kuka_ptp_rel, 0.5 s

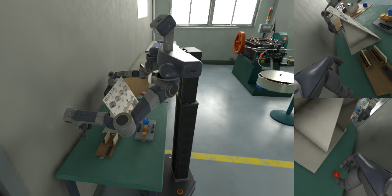R joints 71 59 -77 57 95 -81 -98, 469 -417 44, 8 -2 -100, 27 96 0, 31, tips 15 24 124, 23 70 126, 6 70 126, -10 40 66, -21 39 59. L joints 30 70 -76 53 102 -80 -79, 565 137 123, 0 0 -100, 9 100 0, 88, tips 15 5 125, 24 -98 125, 7 -98 125, -10 -40 66, -21 -39 59. Torso joints 621. Base. Camera 277 994 805, -10 -88 -47, -99 12 -2

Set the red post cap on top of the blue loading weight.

R: PTP_REL {A1 -1.45, A2 -2.04, A3 0.09, A4 -3.48, A5 -1.04, A6 1.63, A7 -3.27}
R: GRIP(20.9)
R: SET_thumb({thumb_x -0.3, thumb_y 4.5, thumb_z -0.4})
R: SET_index({index_x 0.0, index_y -6.9, index_z 0.0})
R: SET_middle({middle_x 0.0, middle_y -5.9, middle_z 0.0})
L: GRIP(87.1)
